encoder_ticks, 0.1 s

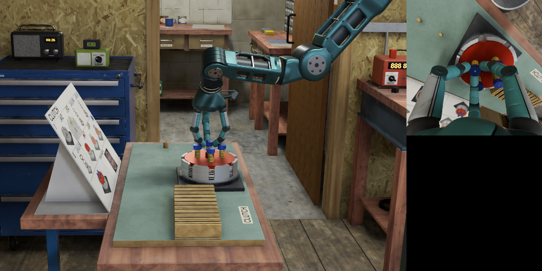R joints -13 34 64 -40 -99 -93, 563 42 122, 0 0 -100, -18 98 0, 21, tips 0 -17 152, 17 10 152, -16 9 152. Torso joints 839. Base. Camera 555 1655 597, 1 -96 -27, -100 -2 2
1897,2435,2781,1590,927,989,21,0,-17,152,17,10,152,-16,9,152,839,0,0,2048

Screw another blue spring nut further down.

1907,2359,2914,1647,1085,696,24,0,-19,152,18,10,151,-18,10,151,839,0,0,2048
